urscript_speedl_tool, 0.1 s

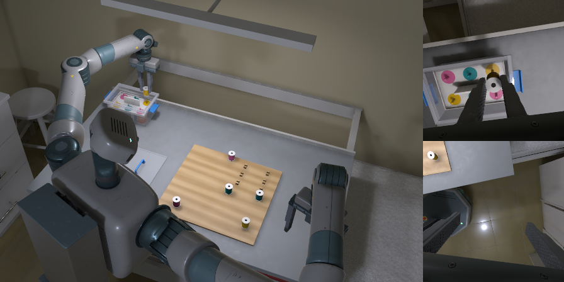R 321 1068 728, 0 100 0, 77 0 -64, 128. L -244 1287 1682, 0 100 -1, 94 0 -34, 28. Base. Camera 1431, 3 69 72, 100 -4 0

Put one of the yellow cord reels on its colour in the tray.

speedl(in_tool([0.000, 0.000, 0.000, 0.00, 0.00, 0.00]), a=5) # right
rq_move(0) # right
speedl(in_tool([0.000, 0.000, 0.000, 0.00, 0.00, 0.00]), a=5) # left
rq_move(255) # left
set_base([0.000, 0.000, 0.00])
